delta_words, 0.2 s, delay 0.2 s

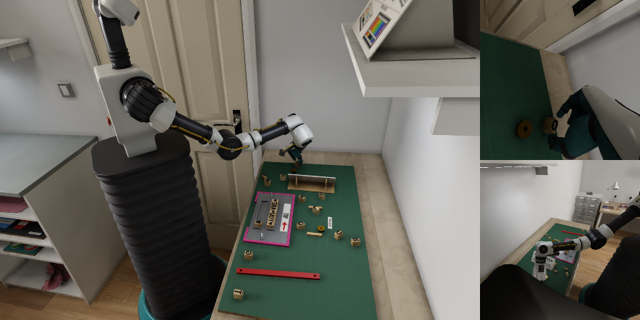R 205 744 1174, 31 94 15, -44 0 90, 18, tips 15 24 124, 15 70 126, 7 43 74, -10 40 66, -22 39 59. Base. Camera 789, -4 52 85, 100 9 0

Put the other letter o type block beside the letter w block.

R down 9 tipaway 0 close 1t500500500i500500500m500500499r500500500l500500500 B500500500
